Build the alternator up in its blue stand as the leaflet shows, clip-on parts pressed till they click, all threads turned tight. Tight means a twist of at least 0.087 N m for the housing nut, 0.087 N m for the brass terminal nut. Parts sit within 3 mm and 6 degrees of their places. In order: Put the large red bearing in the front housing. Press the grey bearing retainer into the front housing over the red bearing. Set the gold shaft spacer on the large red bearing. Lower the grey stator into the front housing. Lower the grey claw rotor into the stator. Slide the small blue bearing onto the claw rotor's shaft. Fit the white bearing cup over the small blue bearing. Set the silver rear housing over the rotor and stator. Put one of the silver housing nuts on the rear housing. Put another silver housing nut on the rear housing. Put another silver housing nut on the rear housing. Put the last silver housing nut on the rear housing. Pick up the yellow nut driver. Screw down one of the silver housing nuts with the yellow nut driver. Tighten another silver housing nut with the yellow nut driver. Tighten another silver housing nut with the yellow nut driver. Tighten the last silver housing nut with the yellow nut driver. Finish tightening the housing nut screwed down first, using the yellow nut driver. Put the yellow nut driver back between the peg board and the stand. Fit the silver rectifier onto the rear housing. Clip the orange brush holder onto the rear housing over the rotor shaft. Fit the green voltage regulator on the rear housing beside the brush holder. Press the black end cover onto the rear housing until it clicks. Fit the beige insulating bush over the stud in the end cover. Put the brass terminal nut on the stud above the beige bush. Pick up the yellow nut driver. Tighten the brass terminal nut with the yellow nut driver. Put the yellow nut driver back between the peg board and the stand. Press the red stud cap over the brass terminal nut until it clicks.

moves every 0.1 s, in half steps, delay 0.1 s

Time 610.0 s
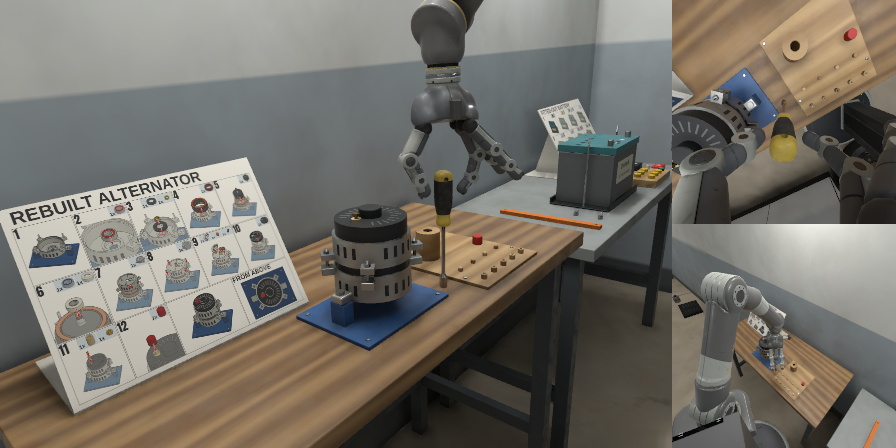C519 R545557473500600499599500517049t500463676i530624657m500535678r470625657e605414444

hold
R501500502
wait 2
Rt500504500m500496500
Rt500512500m500489500
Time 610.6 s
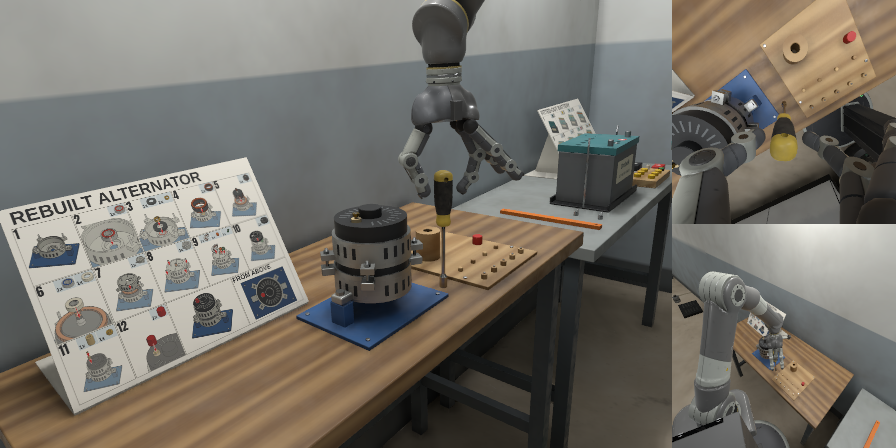C519 R545557473500600500598500517049t500463676i530624657m500535678r470625657e605414444

Rt500512500m500488500
Rt500512500m500488500
R501500502t500504499i500499501m500494499r500499501
Rt500514495i500495505m500479492r500495504
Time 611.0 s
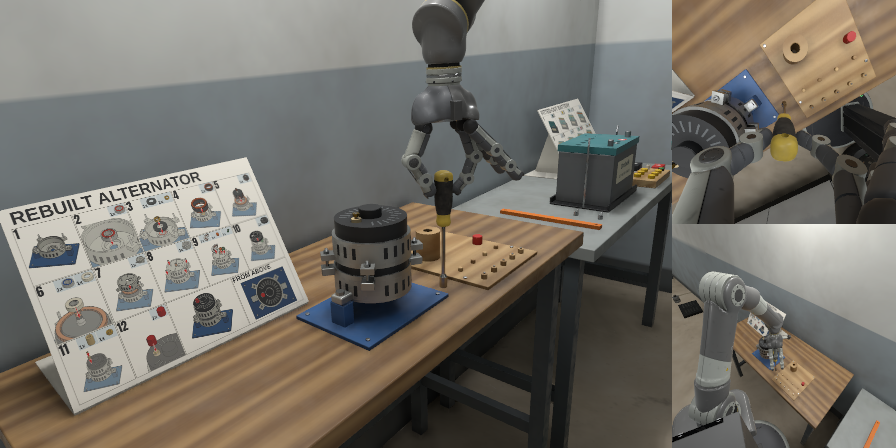C519 R545557473500600500598500517028t500473676i530624657m500525679r470625657e605414444

R500500500t500525489i500493506m500462481r500493506
Rt500531485i500493506m500454474r500493506
Rt500531485i500492506m500454474r500492506
Rt500532485i500492506m500453473r500492506
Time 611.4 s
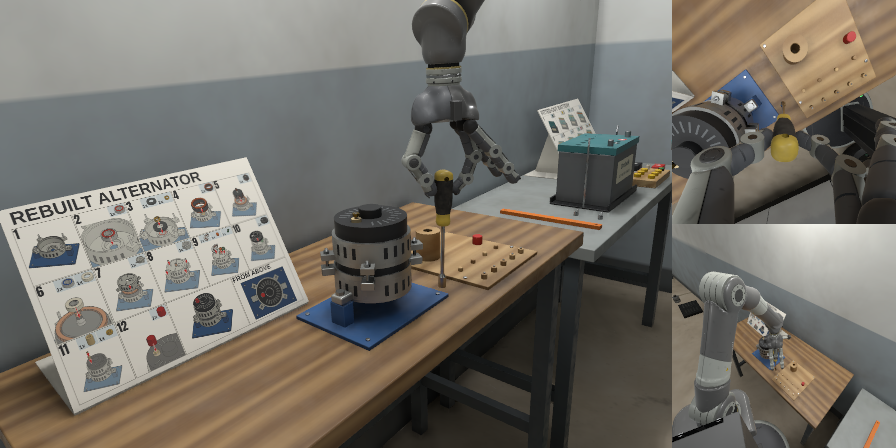C519 R545557473500600500598500517025t500475675i530618663m500523677r470618662e605414444

Ri500492506r500492506
Rt500531486i500492505r500492505
Ri500492505r500492505
Ri500494504r500493504
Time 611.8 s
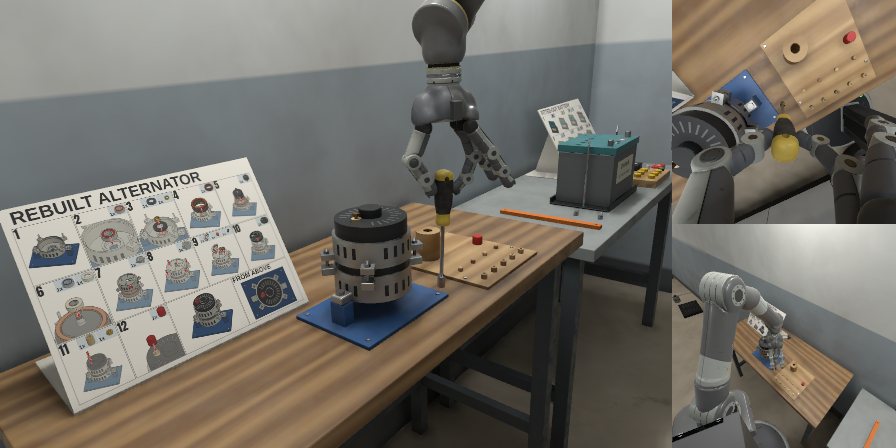C519 R545557473500600500598500517025t500476675i530607671m500523677r470607670e605414444

Ri500493504m500452473r500492504
hold
Ri500498501r500494503
Ri500498501r500494503
